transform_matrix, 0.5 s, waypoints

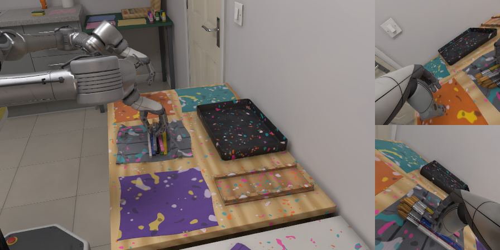R 606 3 841, 0 0 -100, 100 -4 0, 7, tips 17 39 135, 25 63 136, 7 62 135, -11 57 131. L 596 243 933, 0 -5 -100, -100 0 0, 40, tips 14 -23 134, 25 -79 135, 6 -79 135, -11 -79 131. Base. Camera 524 -1008 1427, 17 85 -49, 97 -22 -4
right matrix: 0.043 0.999 -0.002 0.606 0.999 -0.043 -0.001 0.003 -0.001 -0.002 -1.000 0.841; gripper: 0.007; thumb: 0.017 0.039 0.135; index: 0.025 0.063 0.136; middle: 0.007 0.062 0.135; ring: -0.011 0.057 0.131
left matrix: 0.004 -1.000 0.002 0.596 -0.999 -0.005 -0.049 0.243 0.049 -0.002 -0.999 0.933; gripper: 0.040; thumb: 0.014 -0.023 0.134; index: 0.025 -0.079 0.135; middle: 0.006 -0.079 0.135; ring: -0.011 -0.079 0.131
base: 0.000 0.000 0.000

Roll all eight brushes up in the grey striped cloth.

right matrix: 0.000 1.000 0.003 0.608 1.000 0.000 0.002 0.000 0.002 0.003 -1.000 0.837; gripper: 0.000; thumb: 0.017 0.051 0.130; index: 0.024 0.057 0.133; middle: 0.006 0.059 0.134; ring: -0.011 0.058 0.131
left middle: 0.007 -0.078 0.135; ring: -0.011 -0.081 0.131
